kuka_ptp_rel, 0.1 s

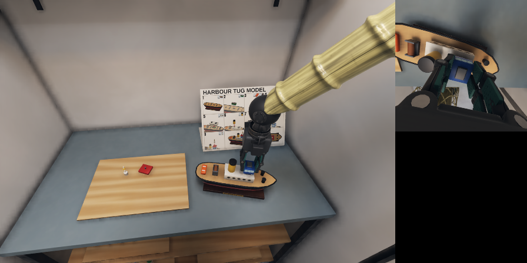R joints 153 27 12 133 -55 -37 64, 536 -245 145, 0 0 -100, -27 -96 0, 37. Torso joints 603. Camera 134 -10 661, 76 -8 -65, -11 -99 0

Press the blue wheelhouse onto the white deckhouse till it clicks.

PTP_REL {A1 -0.27, A2 -0.18, A3 -0.05, A4 -0.05, A5 -0.11, A6 0.29, A7 0.11}
GRIP(27.2)
